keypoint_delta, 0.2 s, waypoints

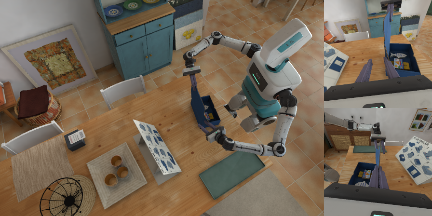R 235 1171 844, 21 46 -86, -97 2 -22, 2. L 276 1252 595, -45 47 76, 86 -1 51, 44. Base. Camera 1429, -1 86 50, 100 1 0

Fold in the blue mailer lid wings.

R500500498492500498501500501 L490500529549499509530501529 B500500500
